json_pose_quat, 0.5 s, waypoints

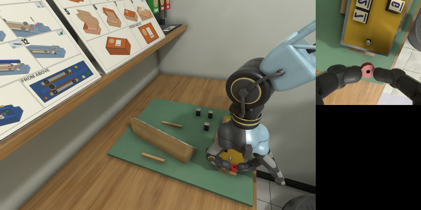R 645 235 66, -3 -1 -100, -98 -22 3, 16, tips 0 -22 157, 30 106 170, 0 18 160, -30 108 169. Camera 696 590 511, 37 -74 -56, -91 -40 -8
{"arm": {"position": [0.645, 0.235, 0.066], "rotation": [0.015, 0.780, -0.625, -0.009], "gripper": 0.016, "thumb": [0.000, -0.022, 0.157], "index": [0.030, 0.106, 0.170], "middle": [0.000, 0.018, 0.160], "ring": [-0.030, 0.108, 0.169]}}

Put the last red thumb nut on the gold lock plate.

{"arm": {"position": [0.655, 0.195, 0.078], "rotation": [0.020, 0.838, -0.546, -0.008], "gripper": 0.002, "thumb": [0.000, -0.017, 0.156], "index": [0.030, 0.096, 0.176], "middle": [0.000, 0.010, 0.157], "ring": [-0.030, 0.097, 0.175]}}
